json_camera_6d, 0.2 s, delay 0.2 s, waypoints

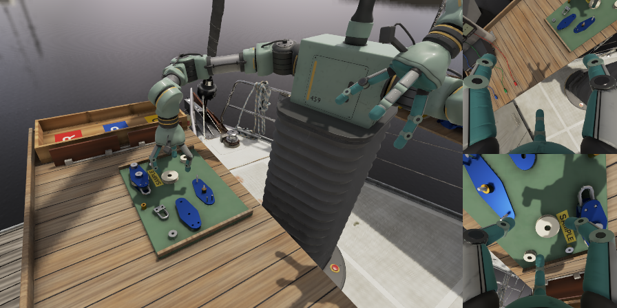R -193 32 853, -4 82 57, -92 -25 30, 91, tips 0 -53 147, 46 27 147, -46 27 146. L 269 -69 489, -60 75 29, -40 -59 70, 142, tips 0 82 147, 71 -41 147, -71 -41 147. Base. Camera 1465, 5 -82 -57
{"right": {"position": [-0.193, 0.032, 0.853], "rotation": [-0.393, 0.515, -0.762, -0.919, -0.255, 0.302], "gripper": 0.091, "thumb": [0.000, -0.053, 0.147], "index": [0.046, 0.027, 0.147], "middle": [-0.046, 0.027, 0.146]}, "left": {"position": [0.269, -0.069, 0.489], "rotation": [-0.696, -0.305, -0.650, -0.398, -0.589, 0.703], "gripper": 0.142, "thumb": [0.000, 0.082, 0.147], "index": [0.071, -0.041, 0.147], "middle": [-0.071, -0.041, 0.147]}, "base": [0.000, 0.000, 0.000]}

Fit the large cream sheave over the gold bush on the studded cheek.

{"right": {"position": [-0.216, 0.056, 0.884], "rotation": [-0.392, 0.507, -0.767, -0.919, -0.259, 0.299], "gripper": 0.091, "thumb": [0.000, -0.053, 0.146], "index": [0.046, 0.027, 0.147], "middle": [-0.046, 0.027, 0.146]}, "left": {"position": [0.269, -0.069, 0.488], "rotation": [-0.696, -0.305, -0.650, -0.399, -0.589, 0.703], "gripper": 0.142, "thumb": [0.000, 0.082, 0.147], "index": [0.071, -0.041, 0.147], "middle": [-0.071, -0.041, 0.147]}, "base": [0.000, 0.000, 0.000]}
